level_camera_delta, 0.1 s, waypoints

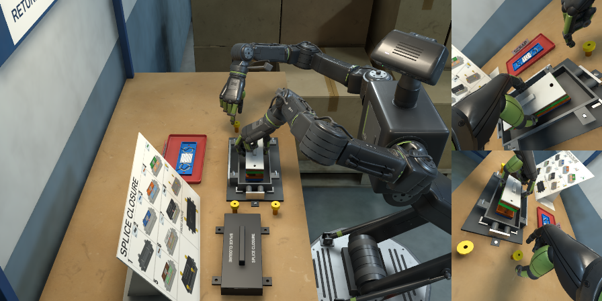R 15 925 1339, 0 100 0, -37 0 -93, 38, tips 15 11 124, 15 83 125, 7 44 74, -10 40 66, -21 39 60. L 67 925 1136, 2 100 0, 100 -2 -3, 50, tips 14 -11 124, 23 -76 125, 7 -77 125, -10 -43 56, -22 -42 51. Base. Camera 996, -2 63 78, 100 2 0

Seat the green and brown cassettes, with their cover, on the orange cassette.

R500500500500500500501t499500500i500500500m500500499r500501500l500500500 L499502500500500500486t502478497i499511498m499510498r500500500l500500500 B500500500
